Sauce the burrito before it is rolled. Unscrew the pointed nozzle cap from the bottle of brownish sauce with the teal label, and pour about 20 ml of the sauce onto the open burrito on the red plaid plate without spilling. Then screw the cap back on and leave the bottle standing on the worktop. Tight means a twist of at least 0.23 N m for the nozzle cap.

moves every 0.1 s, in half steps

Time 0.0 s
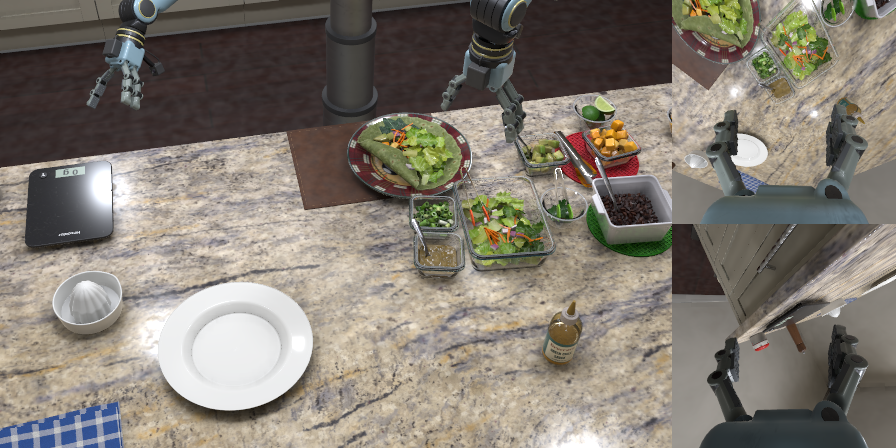C547 R378806612478550416580460455104e436766725 L560742528500600500582500443104e606649582

hold
L500498498500498502500
L499498490498488506500
L498496476495474512500
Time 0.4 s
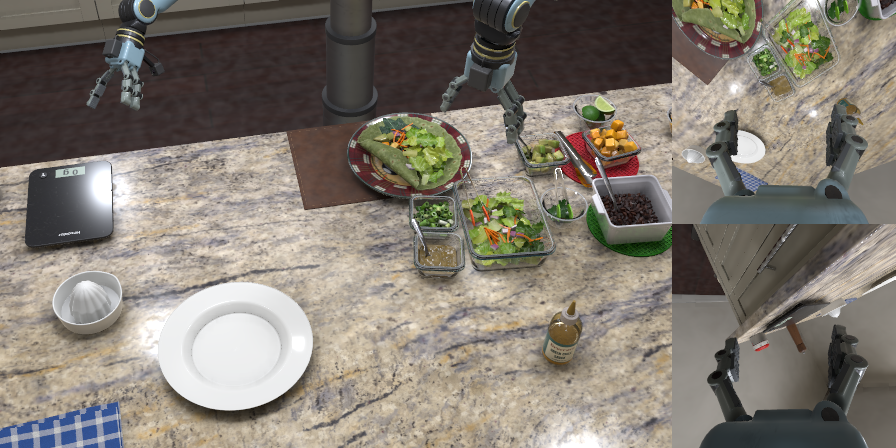C547 R378806612478550416580460455104e436766725 L560742526497600499586502448104e606650583

L497494458491456523500
L500490442490440533500
L505488427491424543500
L512486415493410551500
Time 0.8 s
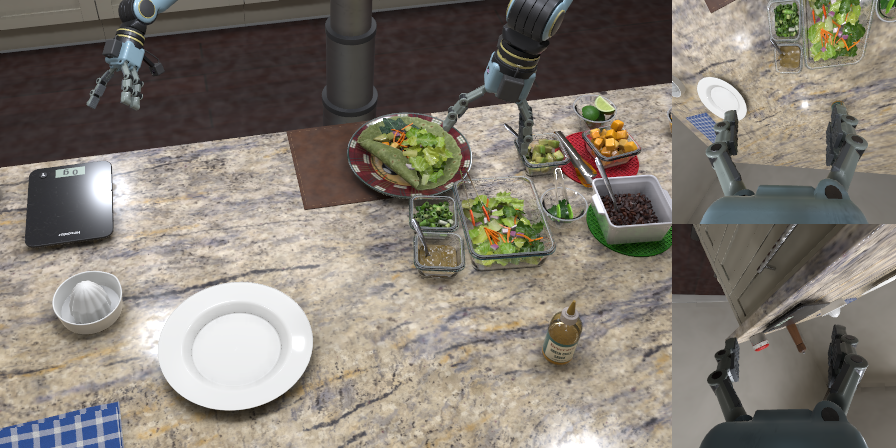C547 R378806612478550416580460455104e436766725 L560740512474596486597525494104e613658585

L522484404498400560500
L535484399503394568500
L549490399509390576500
L562500402516390583500
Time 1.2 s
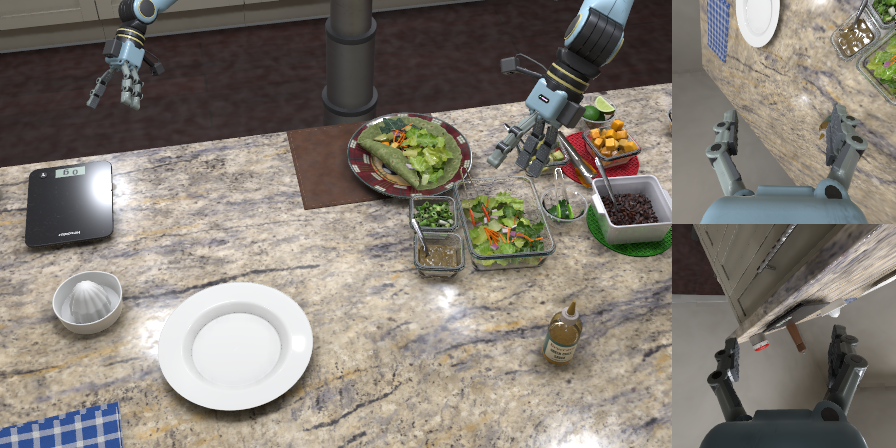C547 R378806612478550416580460455104e436766725 L569737491450576459548564560104e621676589

L572512407520392587500e515606519
L579524417522398589500
L578536431524406587500
L574548443524416583500
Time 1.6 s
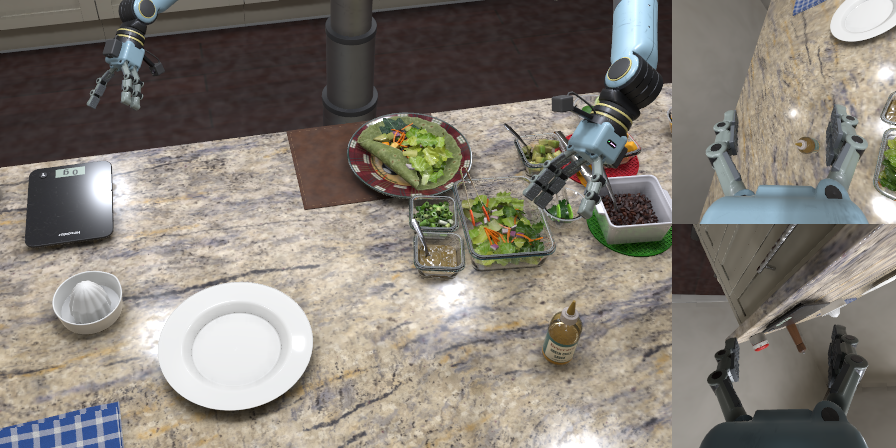C547 R378806612478550416580460455104e436766725 L585743475448552432455551573104e623697592

L565554458523426577500
L554556470520438567500
L543550481516450555500
L531542488511462541500
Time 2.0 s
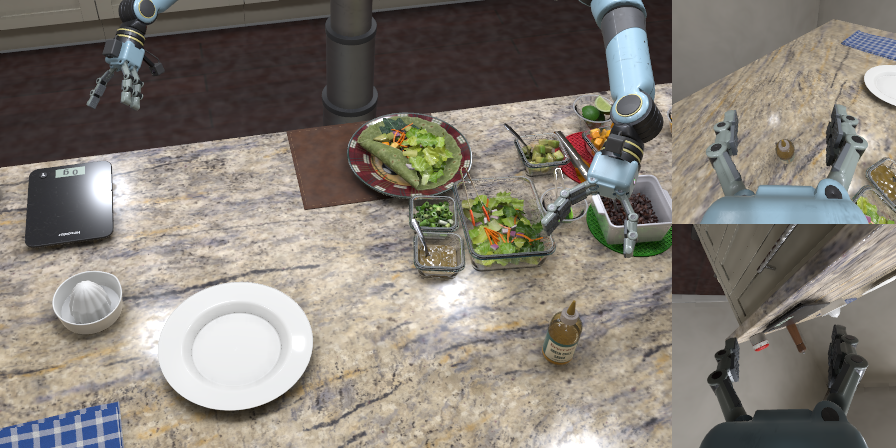C547 R378806612478550416580460455104e436766725 L596754468458541419413509549104e619713593

L520528493508476528500
L508514497503488512500
L502504500500496502500
L500500502
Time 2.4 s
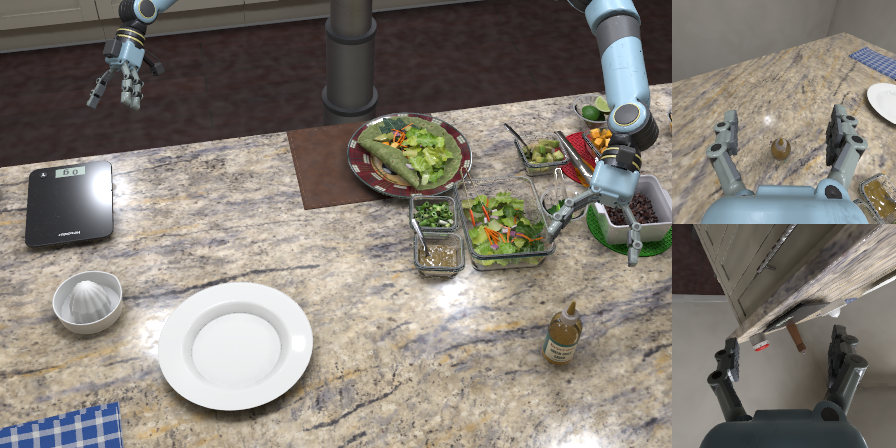C547 R378806612478550416580460455104e436766725 L598757468461539417409500542104e617716593

hold
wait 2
R500498502
L500502500
Re498508502 L500506500e500508500
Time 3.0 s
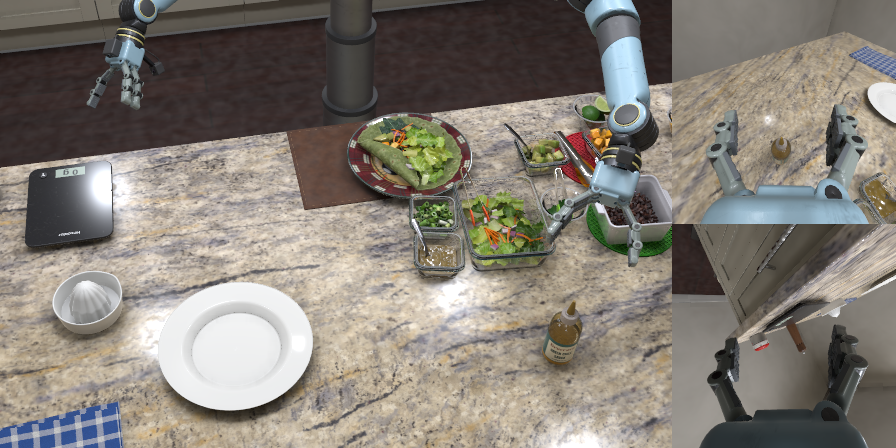C547 R378806613478550416580460455104e436766725 L598757468461539417409500542104e617716593

R500498500e496514504 L500514502e502514500
Re496520506 L500520502e502520500
Re494522506 L500522500e500524500
Re492526507 L500528500e500528500
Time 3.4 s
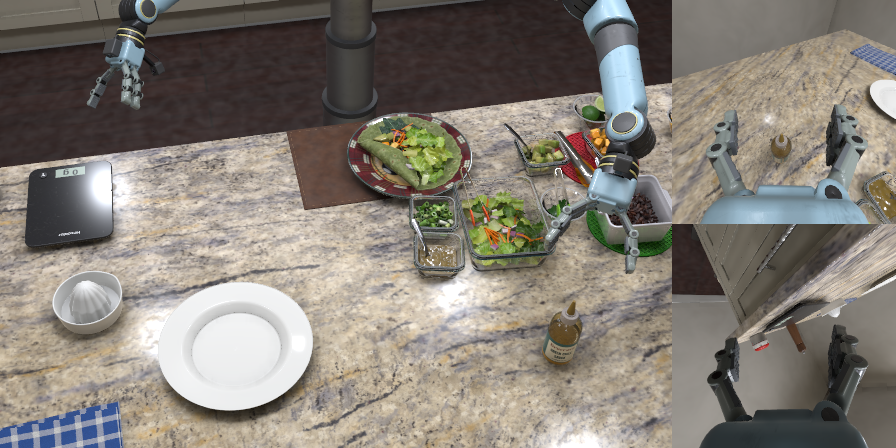C547 R379806613478550416580460455104e435770726 L598761468461539417409500542104e617721593

Re491530509 L500532500e500532500
Re491534509 L500536500e500536500
Re489536509 L500538500e500538500
Re488536507 L500540500e500540500
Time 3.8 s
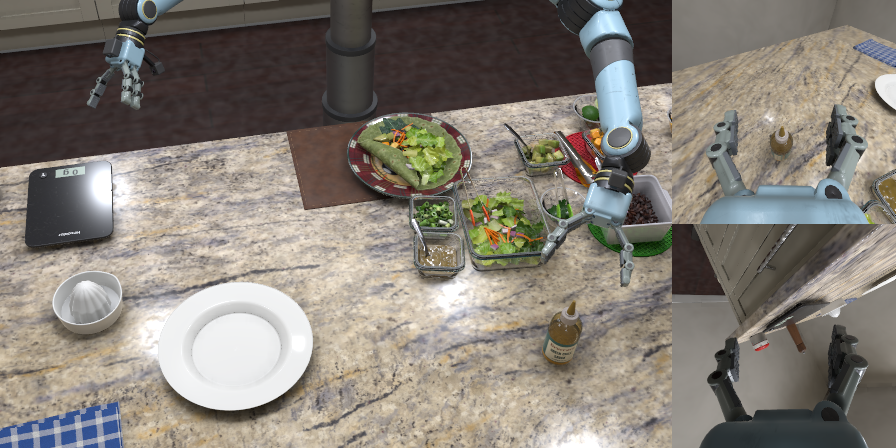C547 R379806612478550416580460455104e433777728 L598770468461539417409500542104e617729593

Re486536507 L500540502e500540500
Re486536507 L500542502e500540500
Re484536505 L500542500e500542500
Re484536505 L500540500e500542498
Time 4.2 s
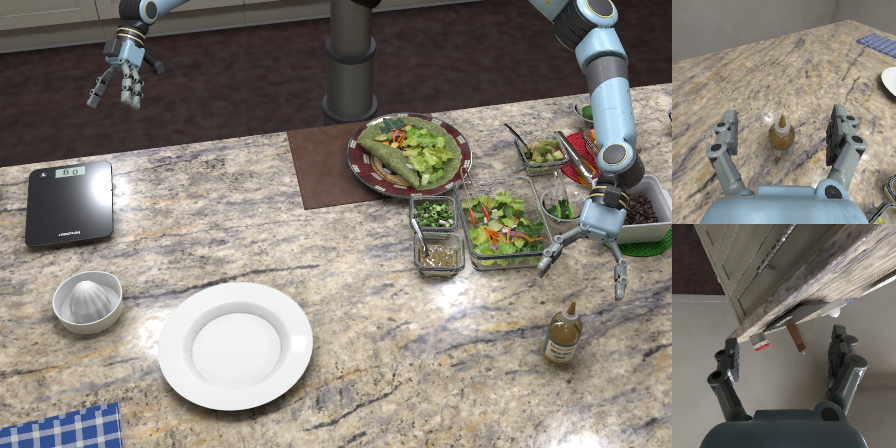C547 R378806613478550416580460455104e430785729 L598780468461539417409500542104e617738593

Re482534505 L500538500e502538500
Re482534503 L500536500e504536500
R500500500e484530503 L500532502e502532500
Re486526503 L500528502e502526500
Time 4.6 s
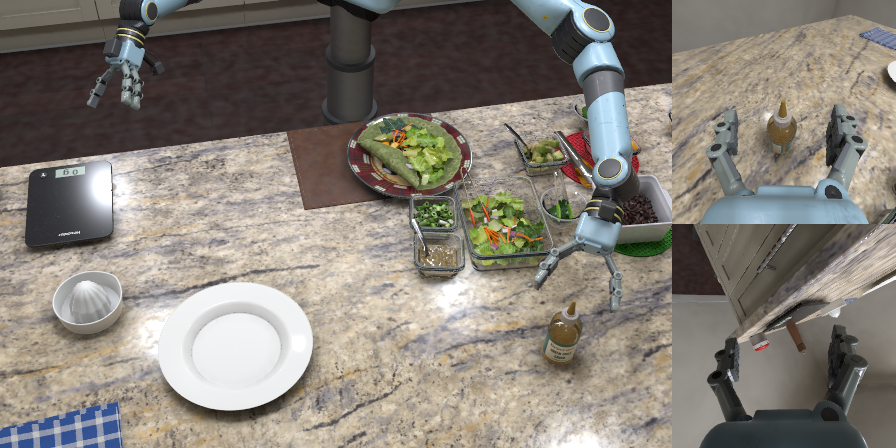C547 R378806612478550416580460455104e427792730 L598787468461539417409500542104e617745593

Re488520503 L500522500e500522500
R500502502e490516503 L500518500e500520498
Re494512502 L500512500e500512500
L500508502
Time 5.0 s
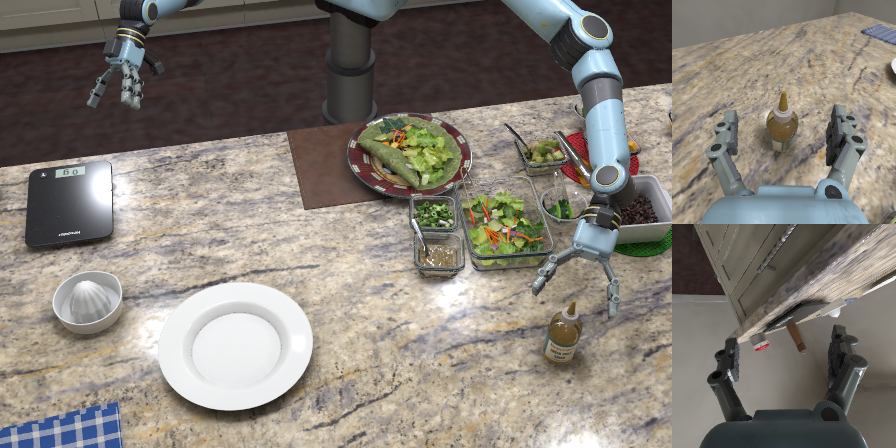C547 R378806613478550416580460455104e425795730 L598791468461539417409500542104e618749593

hold
hold
hold
L500516496500498500481
L497536492498498502500
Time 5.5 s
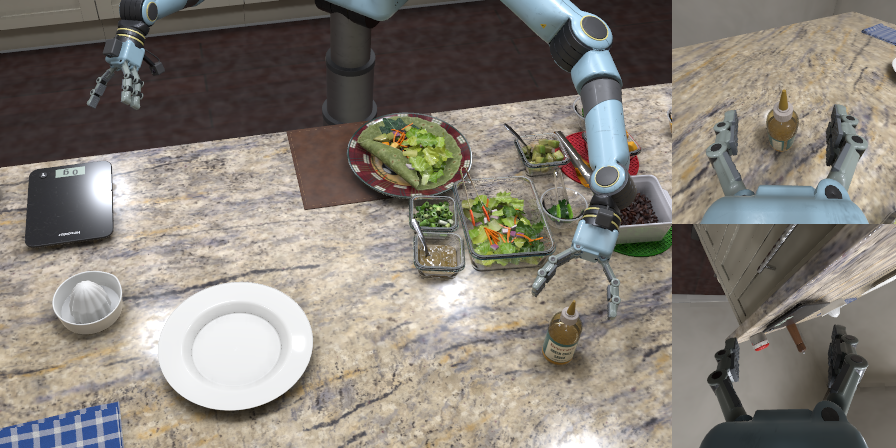C547 R378806613478550416580460455104e425796730 L598792468461539416409500542104e617751593

L495552488496496502500
L493562484496494502479
L491564481496492502500
L491560479496492502500
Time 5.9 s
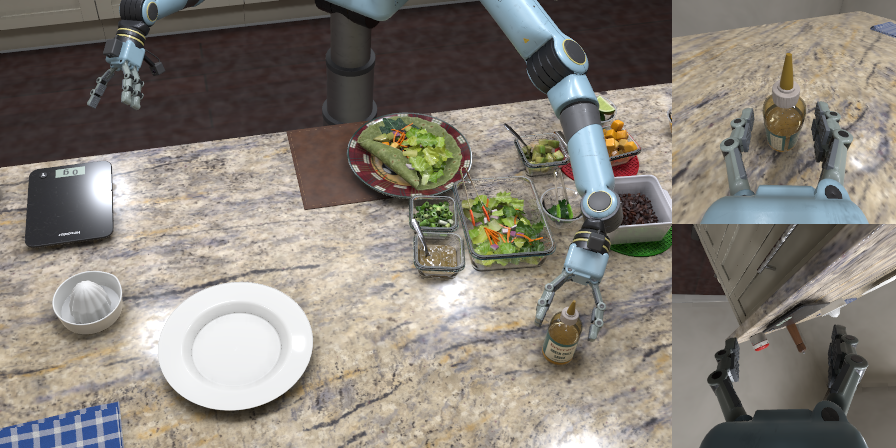C547 R378806613478550416580460455104e425796730 L597805464464536414408499539075e606762589

L491544481496494500500
L493526484
L495510492
hold
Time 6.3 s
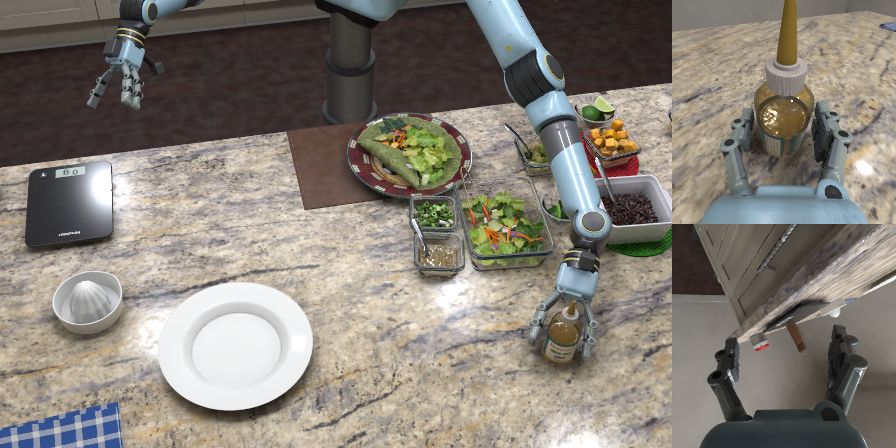C547 R378806612478550416580460455104e425796730 L595811461466534412407500536075e596764583

hold
L502498500500500500471
hold
hold
